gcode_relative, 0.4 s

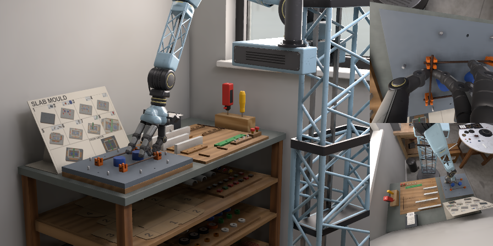R 520 313 930, -2 20 -98, -21 96 20, 1, tips 0 -14 176, 30 95 176, 0 11 178, -30 101 175. Base. Camera -1216 1608 1543, 75 -63 -23, -64 -76 -1

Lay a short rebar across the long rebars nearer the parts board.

G91 G1 X0.0 Y0.0 Z0.0 A0.0 B0.0 C0.0 S5.0
M100 (thumb) 0.0 -4.8 0.8
M100 (index) 0.0 2.0 -1.0
M100 (middle) 0.0 6.4 0.9
